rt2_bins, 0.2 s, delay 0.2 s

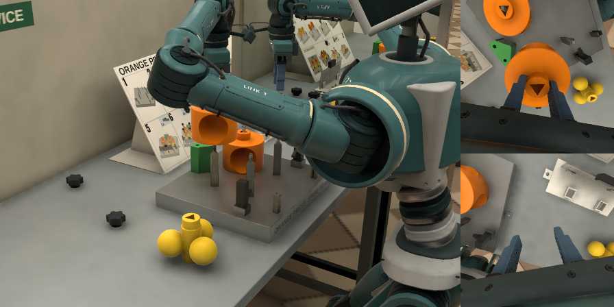R 410 -226 208, 0 0 -100, 55 -84 0, 52. L 406 103 253, 0 -1 -100, -71 70 -1, 34. Base. Camera -236 1103 644, 47 -79 -40, -86 -52 1

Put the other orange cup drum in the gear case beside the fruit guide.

0 128 128 128 128 128 128 134 128 128 115 128 128 128 254 128 128 128
